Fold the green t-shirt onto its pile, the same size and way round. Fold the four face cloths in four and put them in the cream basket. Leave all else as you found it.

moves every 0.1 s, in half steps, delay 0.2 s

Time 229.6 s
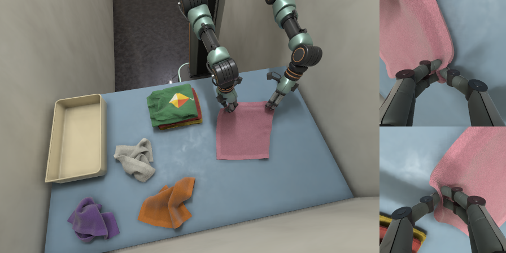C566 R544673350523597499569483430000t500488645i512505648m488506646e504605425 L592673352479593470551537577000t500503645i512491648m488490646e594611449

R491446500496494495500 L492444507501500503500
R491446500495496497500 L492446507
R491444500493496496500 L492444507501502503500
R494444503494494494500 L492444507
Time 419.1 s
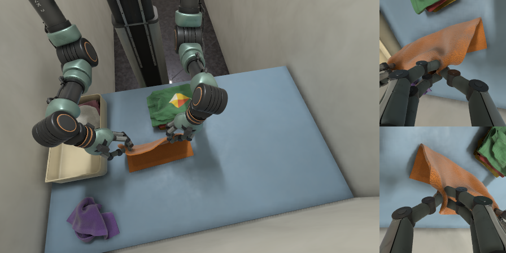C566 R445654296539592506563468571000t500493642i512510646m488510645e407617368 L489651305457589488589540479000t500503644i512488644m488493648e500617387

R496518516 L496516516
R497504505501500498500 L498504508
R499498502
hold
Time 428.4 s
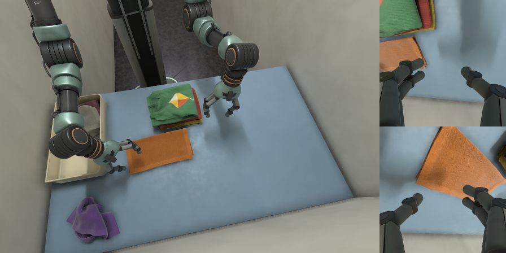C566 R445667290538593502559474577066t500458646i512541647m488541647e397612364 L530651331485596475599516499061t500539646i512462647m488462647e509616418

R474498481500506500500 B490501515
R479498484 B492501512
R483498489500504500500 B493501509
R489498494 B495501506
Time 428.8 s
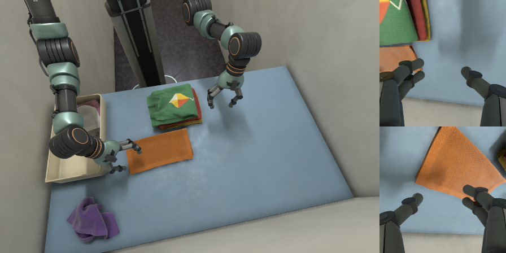C566 R445667290538592503558474577066t500458646i512541647m488541647e396610363 L533651341486596474599516504061t500539646i512462647m488462647e509616426

R493498496 B497501504
hold
hold
hold
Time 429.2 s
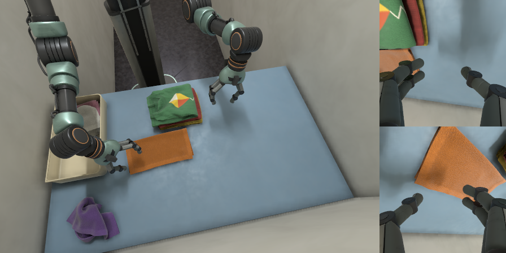C566 R446667290538592503558474577066t500458646i512541647m488541647e396609363 L535651345487596474599516507061t500539646i512462647m488462647e509616429

hold
hold
hold
R514502512502510505500
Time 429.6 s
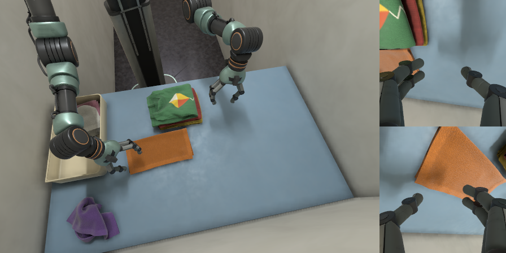C566 R446667289538592503558474577066t500458646i512541647m488541647e396609363 L535651345487596474599516507061t500539646i512462647m488462647e509616429

R528506520502520513500
R538508526503524515500
R537506525503524515500
R537506525504524514500
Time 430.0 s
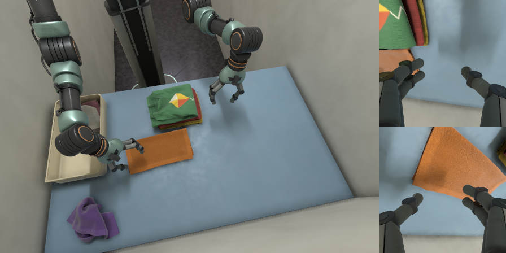C566 R448668291534594501564475573066t500458646i512541647m488541647e399610365 L535651345487596474599516507061t500539646i512462647m488462647e509616429

R535508524503524515500
R533508523503522515500
R535508524504522514500
R535508524504524514500
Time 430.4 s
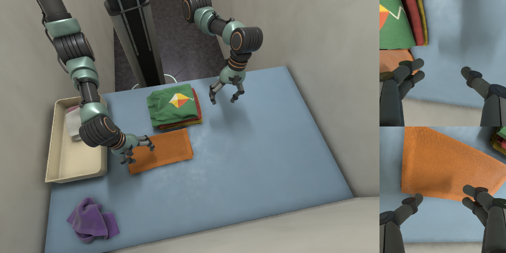C566 R456670296524597499578482559066t500458646i512541647m488541647e408611369 L535651345487596474599516507061t500539646i512462647m488462647e509616429

R535508524503524515500
R535508524503524515500
R533508523503522515500
R533508523503522515500
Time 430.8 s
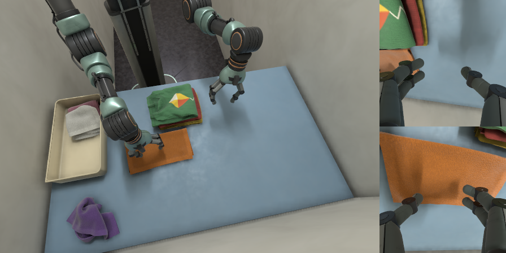C566 R463672301513599498589489544066t500458646i512541647m488541647e417610372 L535651345487596474599516507061t500539646i512462647m488462647e509616429

R531508522502522513500
R522502514502514508500
hold
hold
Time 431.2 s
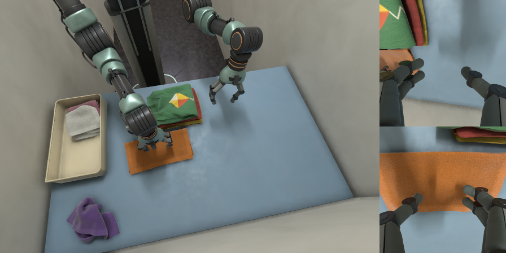C566 R470675305502600499596498529066t500458646i512541647m488541647e426607373 L535651345487596474599516507061t500539646i512462647m488462647e509616429

hold
hold
hold
R497510501
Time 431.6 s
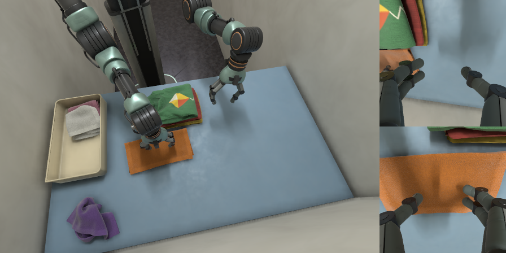C566 R471675306500600500596500527066t500458646i512541647m488541647e427606372 L535651345486596474599516507061t500539646i512462647m488462647e509616429

R496520500
R496524500
R497524501
R497524501
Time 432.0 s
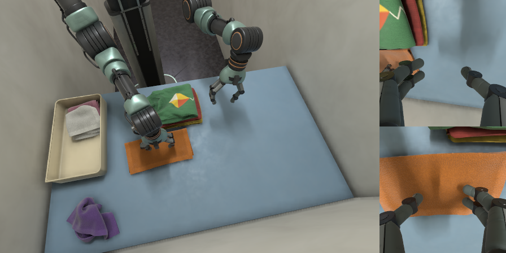C566 R471677306500600500596500527066t500458646i512541647m488541647e427606371 L535651345486596474599516507061t500539646i512462647m488462647e509616429

R497522501
R497524501
R497522501
R496512503
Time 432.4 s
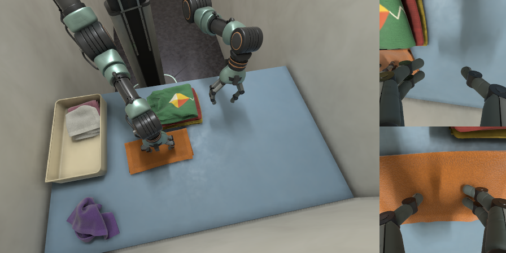C566 R470683305500600500596500527066t500458646i512541647m488541647e427605370 L535651345487596474599516507061t500539646i512462647m488462647e509616429

R496506503
hold
hold
Rt500504500i500496500m500496500
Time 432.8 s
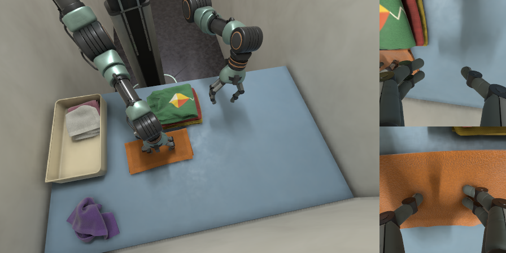C566 R470685305501600500596499527065t500458646i512540647m488541647e427604369 L535651345487596474599516507061t500539646i512462647m488462647e509616429

Rt500505500i500495500m500495500
hold
Rt500505500i500495500m500495500
Rt500505500i500495500m500495500
Rt500505500i500495500m500495500
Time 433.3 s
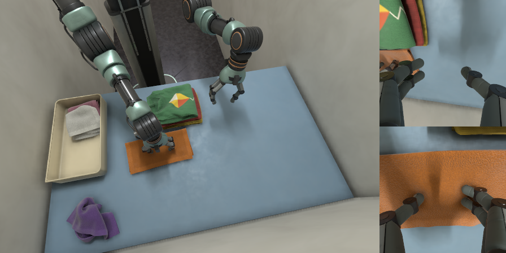C566 R470685305501600500596499527060t500461646i512538647m488538647e427604368 L535651345486596474599516507061t500539646i512462647m488462647e509616429

Rt500505500i500495500m500495500
Rt500505500i500495500m500495500
Rt500505500i500495500m500495500
Rt500506500i500495500m500495500
Ri500495500m500495500
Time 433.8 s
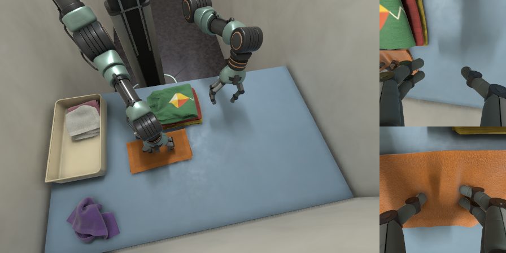C566 R470685305501600500596499527052t500465646i512534647m488534647e427604368 L535651345487596474599516507061t500539646i512462647m488462647e509616429

Rt500506500i500495500m500495500
Rt500506500i500495500m500495500
Rt500506500i500495500m500495500
Rt500506500i500495500m500495500
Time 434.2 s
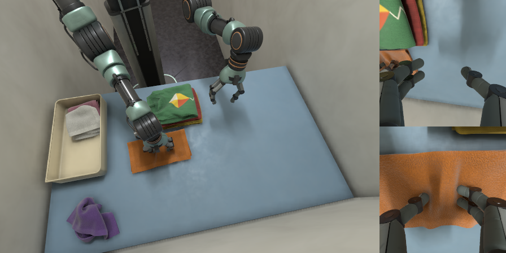C566 R470685305501600500596499527044t500469646i512530647m488531647e427604368 L535651345487596474599516507061t500539646i512462647m488462647e509616429

Rt500506500i500495500m500495500
Rt500506500i500495500m500495500
Rt500506500i500495500m500495500
Rt500507499i500495500m500495500
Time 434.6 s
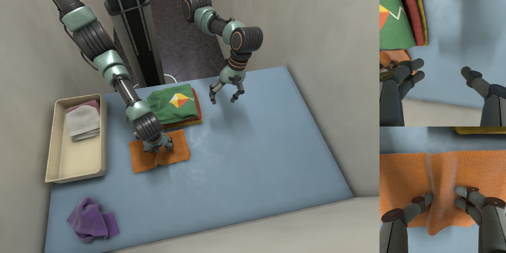C566 R470685305501600500596499527035t500475646i512526647m488527647e427604368 L535651345486596474599516507061t500539646i512462647m488462647e509616429

Rt500507499i500495500m500495500
Rt500506499i500495500m500495500
Rt500505500i500495500m500495500
Rt500505500i500495500m500495500
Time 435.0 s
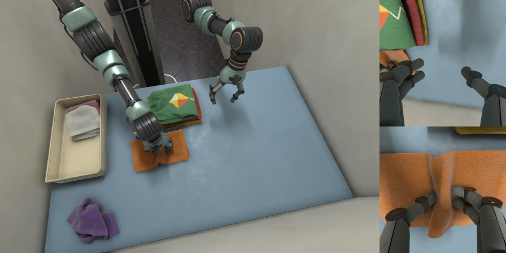C566 R470685305501600500596499527025t500481646i512522647m488523647e427604368 L535651345486596474599516507061t500539646i512462647m488462647e509616429

Rt500505500i500495500m500495500
Rt500506500i500495500m500495500
Rt500506500i500495500m500494500
Rt500501500i500494500
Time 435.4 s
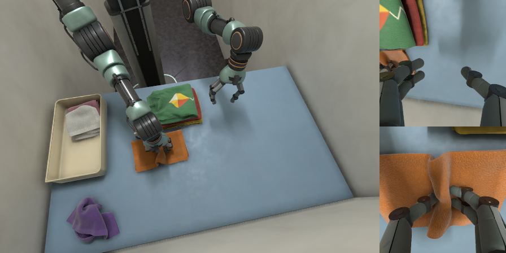C566 R470685305501600500596499527018t500484646i512518647m488520647e427604368 L535651345486596474599516507061t500539646i512462647m488462647e509616429

Rt500500499m500493499
Ri500493499m500498499
Ri500493499
Ri500493499
Rt500502499i500498499m500498499
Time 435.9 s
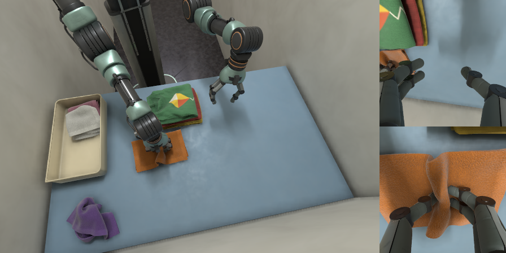C566 R471685305501600500596499527015t500484646i512514647m488517647e427604368 L535651345486596474599516507061t500539646i512462647m488462647e509616429

Rt500513495i500490496m500490497
Rt500524488i500482491m500482493
Rt500530482i500476488m500476489
Rt500528484i500478489m500478490
Rt500526485
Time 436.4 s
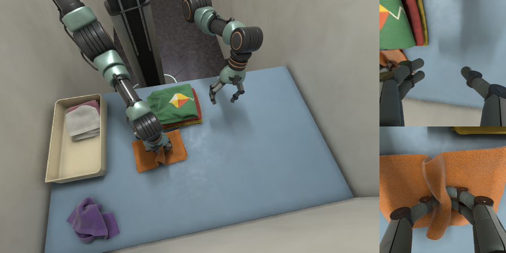C566 R470685305501600500596499527008t500488644i512511646m488514646e427604368 L535651345486596474599516507061t500539646i512462647m488462647e509616429

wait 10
R495504504500500500500
hold
hold
hold
hold
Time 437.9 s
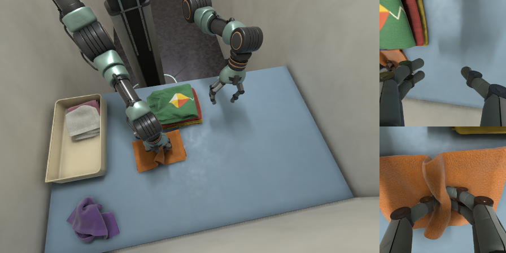C566 R470685305501600500596499527006t500489644i512511645m488513645e427604369 L535651345486596474599516507061t500539646i512462647m488462647e509616429

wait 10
R495484504
R496466503
R498456504
R501452503
R500450504
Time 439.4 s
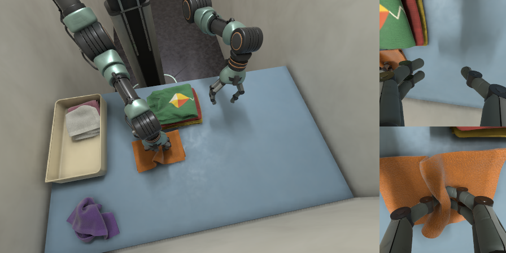C566 R470681305501600500596499527006t500489644i512511645m488513645e427605370 L535651345486596474599516507061t500539646i512462647m488462647e509616429

R499450502
R499452502
R499450502
R499450502
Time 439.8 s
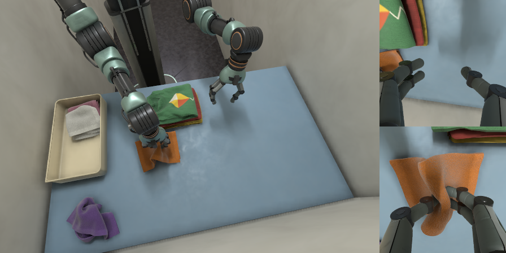C566 R470671305501600500596499527006t500489644i512511645m488513645e427606372 L535651345486596474599516507061t500539646i512462647m488462647e509616429

R499448502
R497446501498502499500
R496446500495506497500
R494448499494506494500
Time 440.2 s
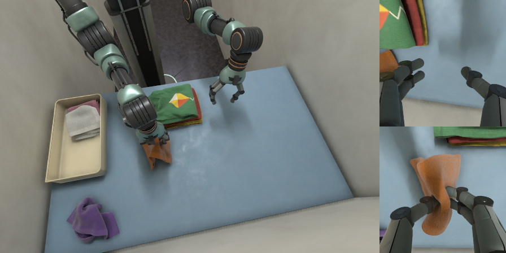C566 R470661305501600500596499527006t500489644i512511645m488513645e427606373 L535651345486596474599516507061t500539646i512462647m488462647e509616429

R492448498494506494500
R489446494496506495500
R488444493495506497500
R489444492493506496500
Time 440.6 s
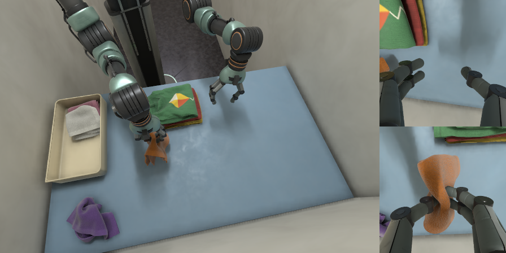C566 R469650304505600495597496522006t500489644i512510645m488513645e427608375 L535651345486596474599516507061t500539646i512462647m488462647e509616429

R489446494494506494500
R493464496
R496488500500502500500
hold
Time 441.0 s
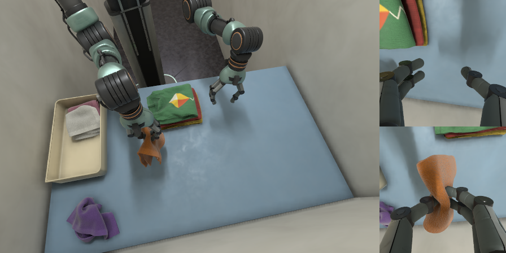C566 R467639302508599491598494518006t500489644i512510645m488513645e426607374 L535651345486596474599516507061t500539646i512462647m488462647e509616429

hold
hold
hold
hold
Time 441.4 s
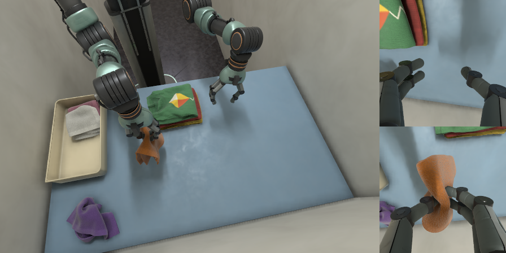C566 R467639302507599491598494518006t500489644i512510645m488513645e426607373 L535651345486596474599516507061t500539646i512462647m488462647e509616429

hold
hold
hold
B500500499
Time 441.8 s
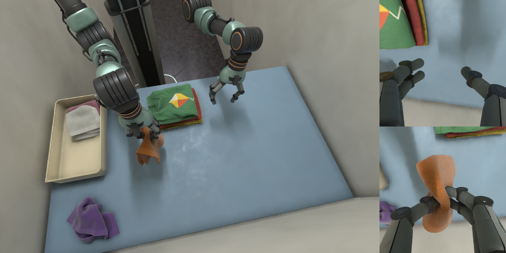C566 R467639302507599491598494518006t500489644i512510645m488513645e426607373 L535651345487596474599516507061t500539646i512462647m488462647e509616429

B504499491
B510498477
B517496460
B522494445
